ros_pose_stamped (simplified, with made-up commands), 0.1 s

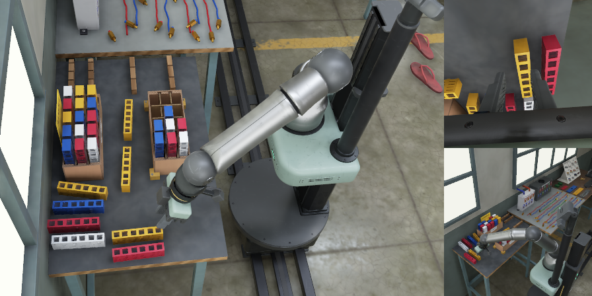R 511 379 907, 39 2 -92, 2 100 3, 31. Base. Camera 562 994 2093, -16 -56 -81, -98 15 9
pose: {position: {x: 0.5114, y: 0.3787, z: 0.9067}, orientation: {x: 0.013, y: 0.980, z: 0.015, w: 0.196}}
gripper: {position: 0.0310}
base: {forward: 0.0000, left: 0.0000, turn_left: 0.000}

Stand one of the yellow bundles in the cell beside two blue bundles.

pose: {position: {x: 0.5128, y: 0.3882, z: 0.8935}, orientation: {x: -0.007, y: 0.977, z: 0.004, w: 0.215}}
base: {forward: 0.0000, left: -0.0002, turn_left: 0.000}
